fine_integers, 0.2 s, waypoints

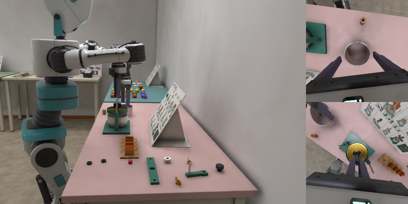R 358 -40 195, 0 0 -100, 16 -99 0, 11. L 496 201 91, 0 0 -100, 10 99 0, 128. Base. Camera -62 -1310 474, 45 87 -23, 89 -45 4
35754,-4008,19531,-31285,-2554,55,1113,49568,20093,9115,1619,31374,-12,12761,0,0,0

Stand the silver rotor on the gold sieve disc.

35762,-3985,19541,-31404,-2563,102,2613,49564,20093,9114,1614,31357,8,12761,-2,1,0
